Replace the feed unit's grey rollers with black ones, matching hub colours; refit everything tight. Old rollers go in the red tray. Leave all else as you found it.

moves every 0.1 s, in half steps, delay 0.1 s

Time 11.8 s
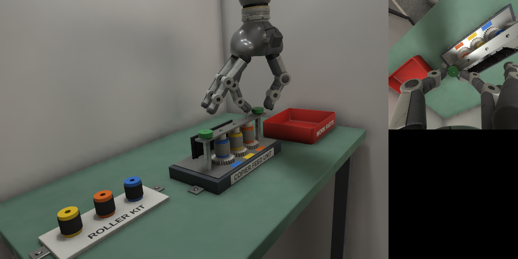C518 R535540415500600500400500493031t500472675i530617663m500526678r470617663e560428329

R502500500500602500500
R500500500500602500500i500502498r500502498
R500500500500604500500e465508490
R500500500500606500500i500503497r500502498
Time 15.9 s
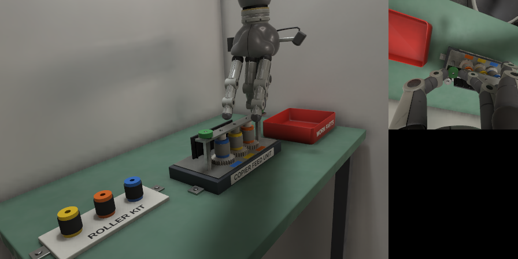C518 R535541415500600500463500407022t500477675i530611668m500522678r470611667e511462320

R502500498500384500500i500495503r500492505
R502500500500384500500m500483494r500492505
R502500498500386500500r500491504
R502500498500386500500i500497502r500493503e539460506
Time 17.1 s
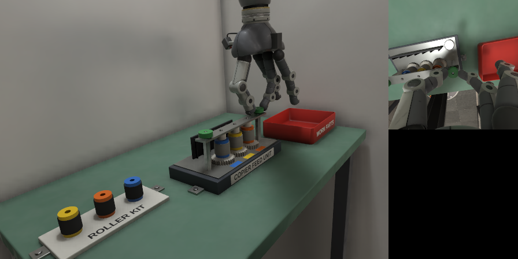C518 R534540415500600500575500566022t500476676i530601673m500521678r470595676e539434323

R502500500500392500500
R502500500500392500500i500497501e531490508
R502500500500390500500
R502500500500392500500
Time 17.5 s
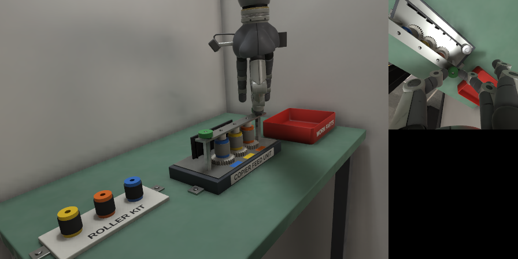C518 R534540415500600500501500600022t500476676i530596676m500521678r470595676e546431325

R502500500500392500500
R502500500500394500500
R502500500500396500500
R502500500500396500500
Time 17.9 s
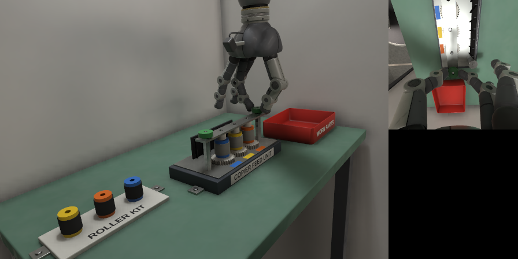C518 R534540415500600500426499567022t500477676i530594676m500521678r470595676e554429327

R502502500500396498500
R500502500500396498500
R500500500498398500500e519500508
R502500500498398500500
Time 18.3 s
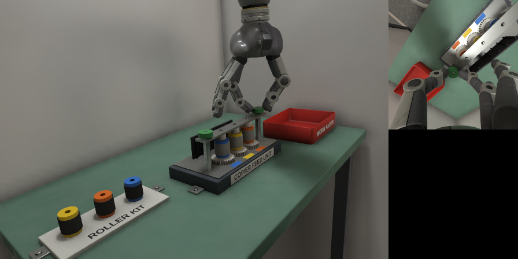C518 R534540415500600500400500492021t500477676i530594676m500521678r470595676e560428329

R500502500500396500500
R500500500500396500500
R502500500500396500500
R500502500500416500500
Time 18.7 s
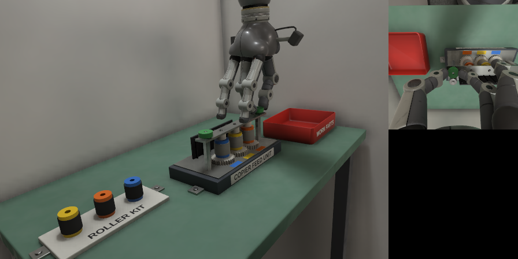C518 R535540415500600500437500423021t500477676i530594676m500521678r470595676e565428331

R500500500500458500500
hold
hold
Rt500509497m500486495
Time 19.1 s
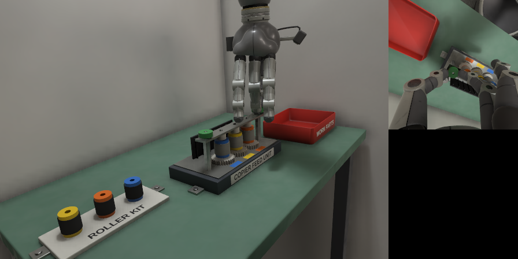C518 R535540415500600500471500404021t500477676i530594676m500521678r470595676e568428332

R500502498500504500500t500504499m500494498
R500502498500506500500t500499500m500501500
R500500500500512500500t500498500m500502500
R500500500500548500500t500497500m500503500
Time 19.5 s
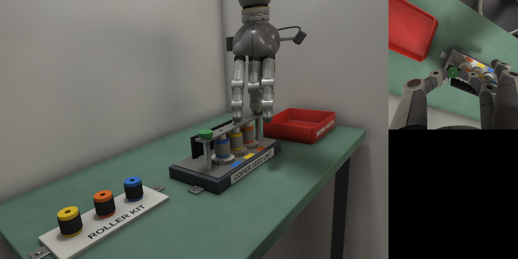C518 R535540415500600500467500405024t500475676i530594676m500523678r470595676e568428332

R500498500500588500500t500497500m500503500
R498496500500604500500t500497500i500504498r500504498
R498498500500604500500i500516492m500502500r500516491
R500500500500604500500i500520489r500520488
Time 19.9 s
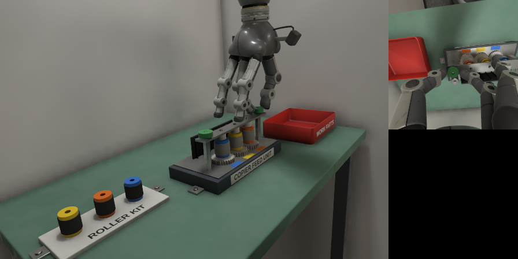C518 R534540415500600500416500445030t500472676i530596676m500526678r470597676e564428331

R500500500500604500500i500519488r500516490
R500500500500604500500i500515489r500514490e469502490
R500500502500604500500i500511491r500510492
R500500500500604500500i500507494r500509493
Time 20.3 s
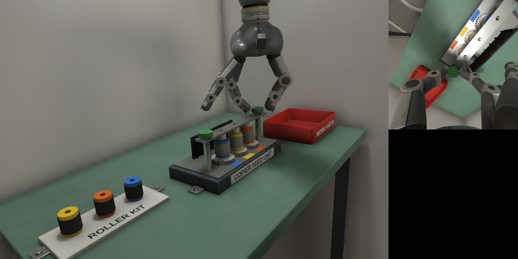C518 R534540415500600500403500523032t500472676i530619662m500526678r470618662e558429329

R502500500500604500500i500504497
R502500500500604500500
R500500500500606500500
R500500500500608500500
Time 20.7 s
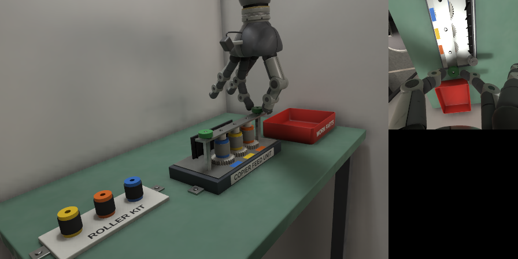C518 R535540415500600500450500587032t500472676i530625657m500526678r470625657e552430327

R500500500500608500500
R500500500500608500500e460512488
R502500500500608500500
R500500500500608500500
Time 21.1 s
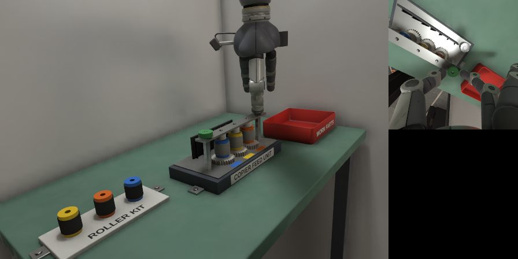C518 R535540415500600500532500595032t500472676i530624657m500527678r470625657e544432325

R502502500500608498500
R500500500500608498500
R500500498500610500500
R502500498500614500500
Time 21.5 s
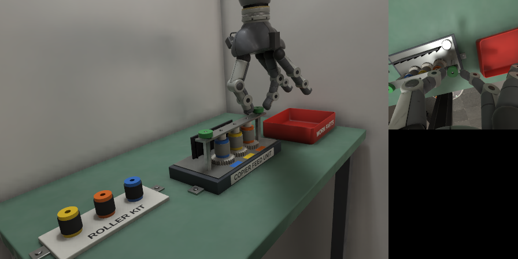C518 R535540415500600500592500538032t500472676i530624657m500527678r470625657e536436323

R500500498500614500500
R498502500500614500500e450536490
R500502500500614500500
R500500500500614498500
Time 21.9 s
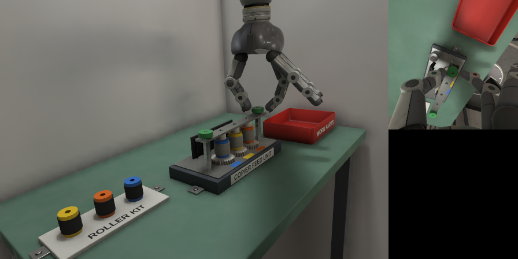C518 R535540415499600500587500451032t500472676i530624657m500527678r470625657e527442321

R500500500500612498500
R500502500500612500500
R500502500500614500500
R500500500500614500500
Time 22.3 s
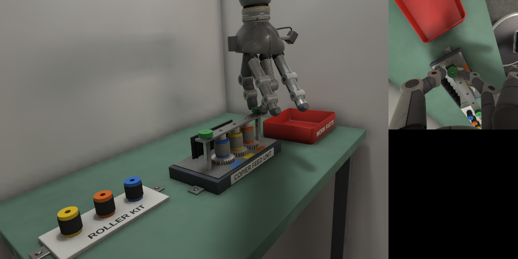C518 R535540415500600500518500402032t500472676i530624657m500527678r470625657e517452319

R498502500500614500500
R500504500500610500500
R500504500500574500500
R500502500500528500500
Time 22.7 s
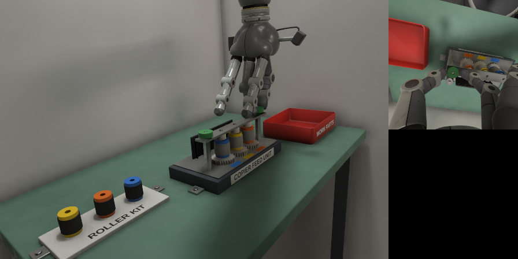C518 R535540415500600500439500421032t500472676i530624657m500527678r470625657e509464319

hold
hold
Rt500503500m500498500
Rt500505500m500495500
Rt500505500
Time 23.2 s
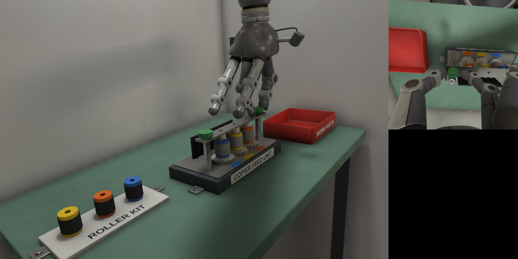C518 R534540415500600500434500425031t500472676i530624657m500526678r470625657e508466319

Rt500505500m500495500
Rt500501500m500495500
Rt500502499m500497499
Rt500507498i500498502m500491497r500496503
Rt500511496i500494505m500485494r500493506
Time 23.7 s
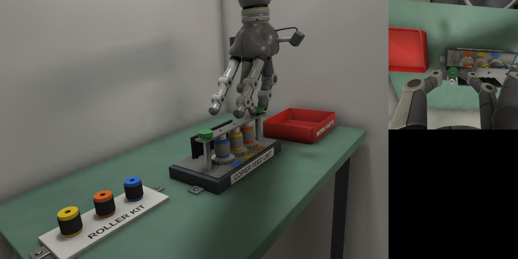C518 R535540415500600500434500425023t500475676i530624657m500522678r470625657e508466320

R500500500500496500500t500513495i500491508m500483493r500493506
R502498500500460500500i500492507m500482493r500492506
R502498500500414500500i500492506r500492506
R502498500500390500500t500512496i500492506r500492506
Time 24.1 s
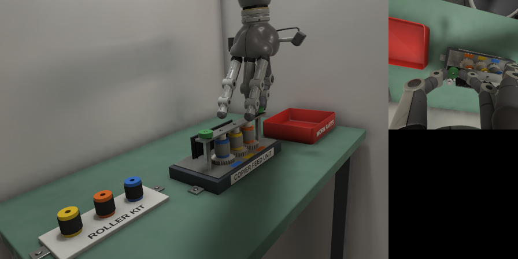C518 R535541415500600500453500412020t500477676i530616664m500521678r470615664e509464319

R502498500500386500500r500492505e532448500
R502498498500386500500i500498501r500492505
R502498498500386500500r500492505
R502498500500386500500m500483494r500492504
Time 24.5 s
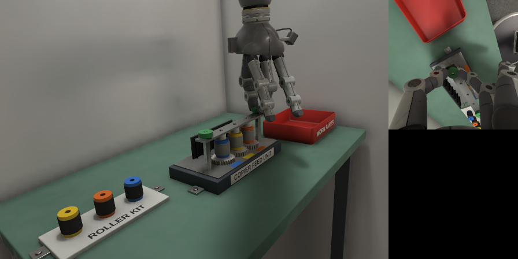C518 R535540415500600500539500408020t500477676i530608670m500520678r470606671e516452319

R502498500500386500500i500497502r500494503
R502500500500386500500i500495503r500496502
R502500500500386500500r500496502
R502498500500386500500
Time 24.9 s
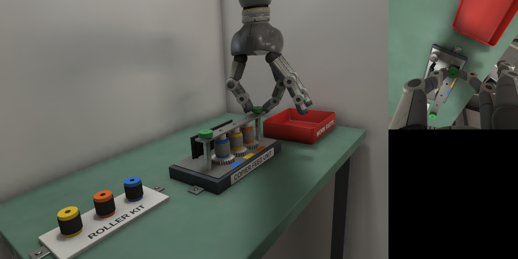C518 R535540415500600500596500473020t500477676i530604672m500520678r470599675e527442321

R502498500500386500500
R502500500500388500500i500498501r500498501
R502500500500390500500
R502500500500390500500e533484506
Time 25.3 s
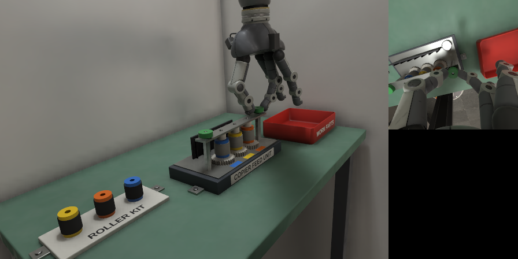C518 R534540415500600500582500557020t500477676i530602673m500520678r470596676e537435323

R502500500500390500500
R502500500500392500500
R504500500500392500500i500498501r500499500
R502500500500392500500
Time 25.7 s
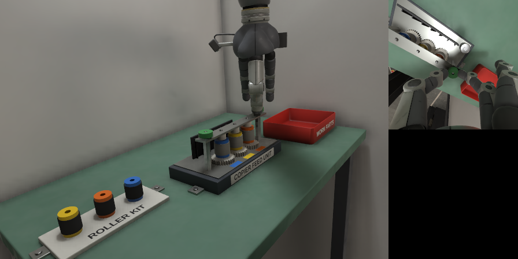C518 R534540415500600500511500599020t500477676i530601674m500520678r470595676e544432325

R502500500500392500500
R502500500500392500500
R502500500500394500500
R502500500500396500500
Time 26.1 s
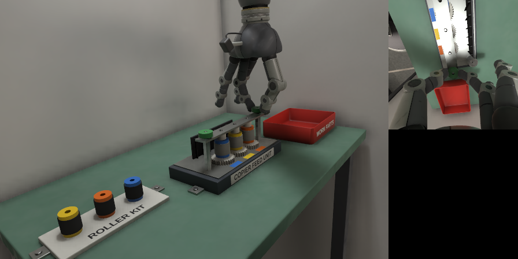C518 R534540415500600500433500574020t500477676i530600675m500520678r470594676e552430327

R502500500500398500500
R502500500500396500500
R502500500500396500500e519500508
R500500500500398500500
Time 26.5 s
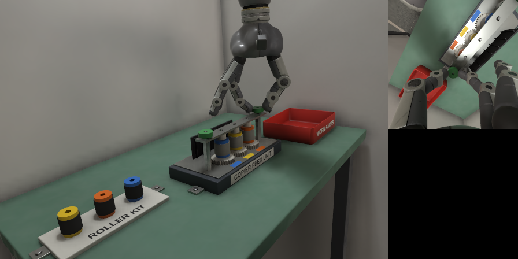C518 R534540415500600500400500502020t500477676i530600675m500521678r470594676e559428329

R500500500500396500500
R502500500500396500500
R500500500500396500500
R500500500500396500500
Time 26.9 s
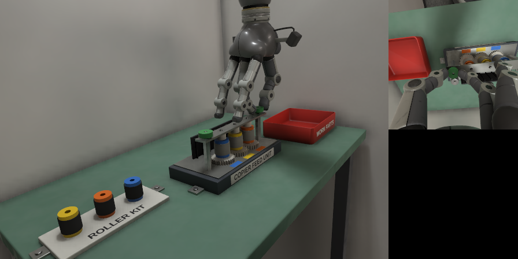C518 R535540415500600500429500429020t500477676i530600675m500521678r470594676e564428331

R502500498500416500500
R502500498500460500500
hold
R500500498500500500500
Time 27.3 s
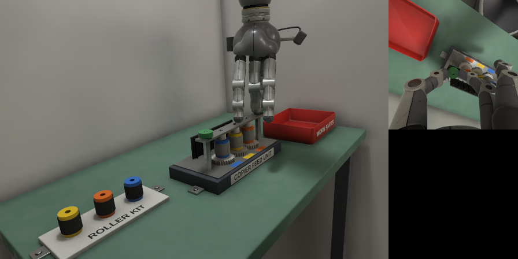C518 R535540415500600500471500404020t500477676i530600675m500521678r470594676e568428332

hold
hold
R500500498500504500500t500506498m500490497
Rt500501500m500499500
R500500500500504500500t500499500m500501500
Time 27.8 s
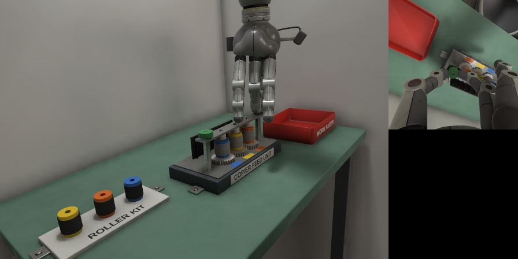C518 R535540415500600500470500405021t500477676i530600675m500521678r470594676e568428332

R500500500498512500500t500498500m500503500
R500498500498550500500t500497500m500504500
R500498500500588500500t500496500i500506497m500505500r500507497
R498498498500602500500t500496500i500514491m500503500r500517491
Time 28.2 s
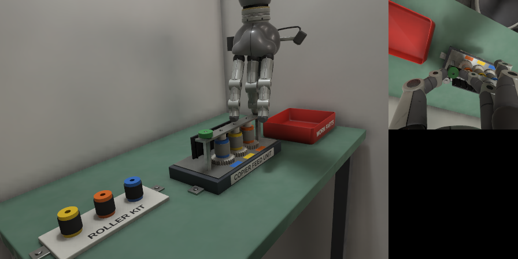C518 R535540415500600500453500412026t500474676i530600675m500524678r470594676e567428332

R500498500500604500500t500498500i500518488r500520488
R500500502500606500500i500516488r500519487
R500500500500606500500i500511491r500515489
R500500500500604498500r500510492e467502490
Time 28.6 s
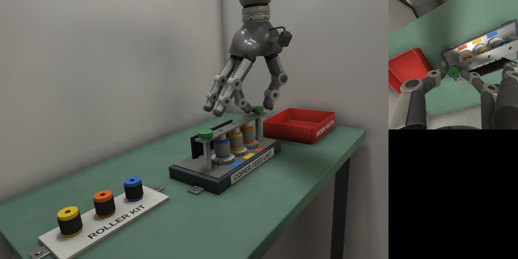C518 R535540415499600500404499473032t500471676i530618663m500527678r470614665e562428330

R500500500500604498500i500505496
R500500500500602500500r500502498
R502500500500604500500r500502499
R502500500500604500500i500504496
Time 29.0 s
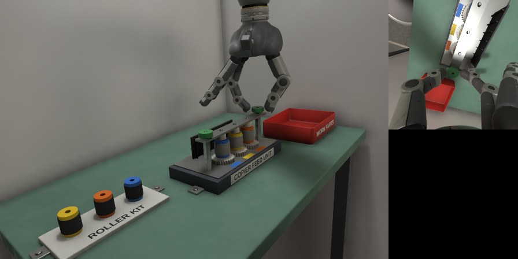C518 R535540415500600500414500551032t500471676i530621661m500527678r470623658e555429328

R500500500500606500500
R500500500500608500500i500503497
R500500502500608500500e462512488
R500500500500608500500i500503497
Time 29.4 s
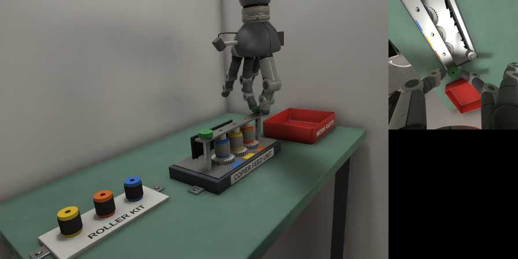C518 R535540415500600500480500598032t500471676i530621660m500527678r470625657e549430326

R500500498500608500500
R502500500500608500500
R502502500500608500500i500503497
R500500500500608500500
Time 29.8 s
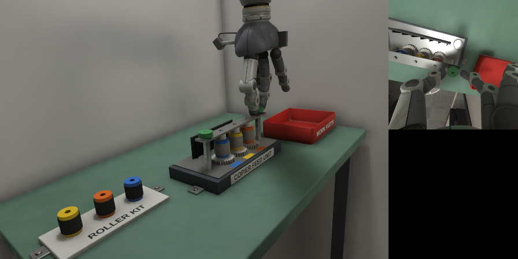C518 R535540415500600500560500580032t500471676i530620661m500527678r470625657e541433324

R500500498500610498500i500503497
R500500498500612498500i500503497
R500502500500614500500i500503497e452532489
R500500500500614500500i500503497
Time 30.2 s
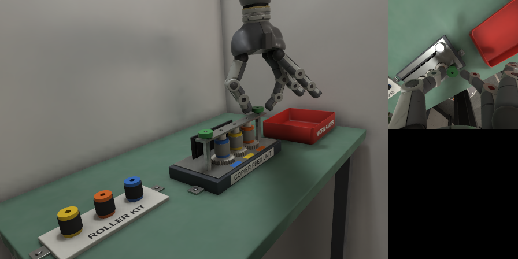C518 R535540415500600500600500506032t500471676i530618663m500527678r470625657e532438322

R500500500500614500500i500503497
R500500500500614500500
R500502500500614500500i500505496
R500502500500614498500
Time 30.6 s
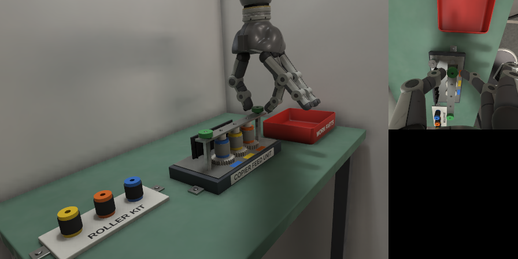C518 R535540415500600500567500426032t500471676i530616665m500527678r470625657e522446320

R500500500500612498500
R500500500500614500500i500505496
R500502500500614500500i500505496
R500504500500610500500
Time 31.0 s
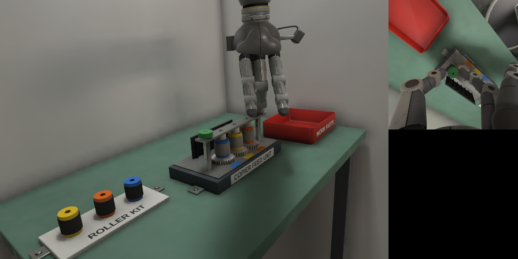C518 R535540415500600500484500401032t500471676i530621660m500527678r470625657e513457319

R498504500500574500500
R500502500500528500500
Ri500502498
hold
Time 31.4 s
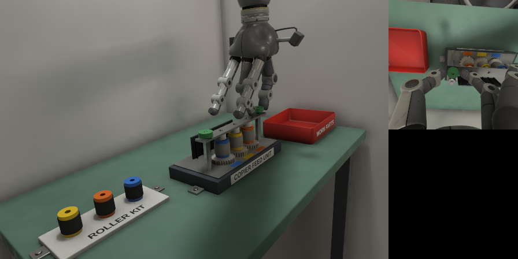C518 R534540415500600500434500425032t500471676i530623659m500527678r470625657e508466320

Rt500504500i500502498m500497500
Rt500506500m500494500
hold
Rt500503499i500502498m500496499
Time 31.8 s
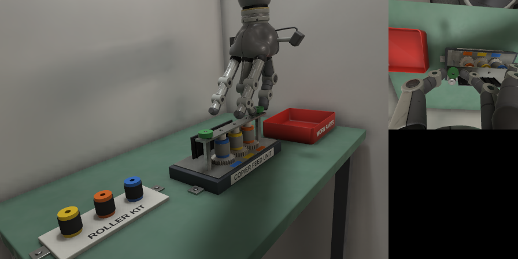C518 R535540415500600500434500425028t500474676i530622659m500524678r470625657e508466320

Rt500506497i500499500m500490496r500496503
Rt500510496i500496503m500484494r500493506
R500500500500496500500t500512496i500493506m500483493r500493506
R500498500500460500500i500494505m500483493r500492506
